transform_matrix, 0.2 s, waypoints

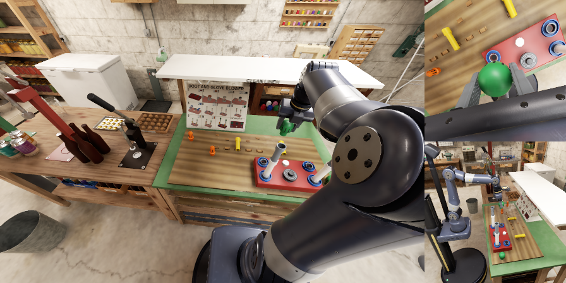R 481 -83 324, 20 -4 -98, -19 -98 0, 47. Base. Camera 20 162 703, 68 8 -73, 11 -99 0
matrix: 0.959 -0.193 0.205 0.481 -0.189 -0.981 -0.039 -0.083 0.209 -0.001 -0.978 0.324; gripper: 0.047
base: 0.000 0.000 0.000

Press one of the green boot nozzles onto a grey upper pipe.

matrix: 0.955 -0.176 0.240 0.435 -0.172 -0.984 -0.040 -0.067 0.243 -0.003 -0.970 0.352; gripper: 0.037
